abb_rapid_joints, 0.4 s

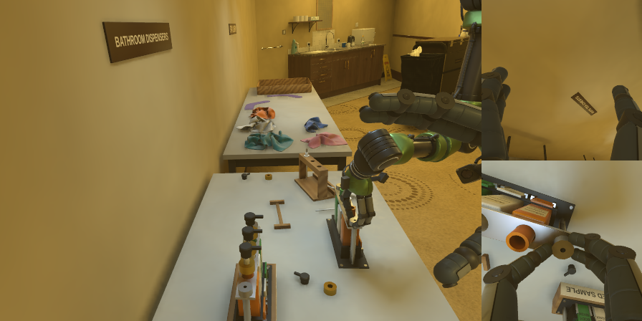R joints -38 3 99 -41 -109 -86, 425 -38 148, 0 1 -100, -39 92 1, 19, tips 0 -19 143, 12 17 145, -12 18 146. L joints 35 3 141 -11 -87 -46, 512 496 521, 96 28 -8, -25 64 -73, 126, tips 0 75 145, 12 -74 147, -12 -74 147. Torso joints 788. Base. Camera 626 767 653, 11 -92 -37, -99 -10 -7
T_ROB_R: MoveAbsJ [-37.9,3.0,99.2,-40.7,-108.7,-86.0], vmax, fine, tool0;
T_ROB_R: g_MoveTo 19.4;
T_ROB_R: Set_thumb [0.0,-19.4,142.9];
T_ROB_R: Set_index [11.5,16.6,145.4];
T_ROB_R: Set_middle [-11.5,17.8,145.7];
T_ROB_L: MoveAbsJ [35.3,2.5,141.4,-10.6,-86.6,-46.3], vmax, fine, tool0;
T_ROB_L: g_MoveTo 126.1;
T_ROB_L: Set_thumb [0.0,75.2,145.4];
T_ROB_L: Set_index [11.5,-74.1,146.5];
T_ROB_L: Set_middle [-11.5,-74.1,146.5];
Set_torso [788.0];
Set_base [0.0,0.0,0.0];

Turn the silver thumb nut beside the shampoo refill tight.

T_ROB_R: MoveAbsJ [-37.1,-4.0,107.0,-35.0,-84.0,-118.7], vmax, fine, tool0;
T_ROB_R: g_MoveTo 21.6;
T_ROB_R: Set_thumb [0.0,-20.5,142.8];
T_ROB_R: Set_index [11.5,17.6,145.2];
T_ROB_R: Set_middle [-11.5,18.8,145.4];
T_ROB_L: MoveAbsJ [35.3,2.6,141.4,-10.6,-86.7,-46.4], vmax, fine, tool0;
Set_base [0.1,0.1,0.0];
